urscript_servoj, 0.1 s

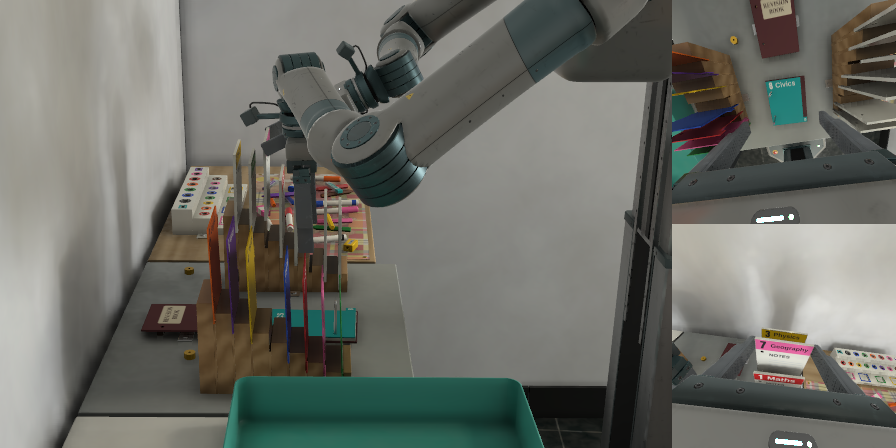R joints 45 45 -86 133 -14 -87 88, 577 -189 283, 88 0 -47, -1 -100 -1, 104. L joints 52 16 -72 101 57 -102 74, 507 14 182, -5 1 -100, -3 -100 -1, 128. Torso joints 898. Base. Camera 480 1567 760, -1 -94 -34, -100 1 1
servoj([0.7802, 0.7939, -1.4975, 2.3269, -0.2517, -1.5241, 1.5393]) # right
rq_move(48) # right
servoj([0.9003, 0.2824, -1.2613, 1.7561, 0.9955, -1.7756, 1.2939]) # left
rq_move(0) # left
set_torso([0.898])
set_base([0.000, 0.000, 0.0000])

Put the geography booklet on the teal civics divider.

servoj([0.7812, 0.7657, -1.4984, 2.3213, -0.2525, -1.5465, 1.5328]) # right
rq_move(64) # right
servoj([0.9146, 0.4227, -1.3645, 2.0718, 0.8863, -1.7606, 1.4800]) # left
set_base([0.000, 0.000, -0.0001])
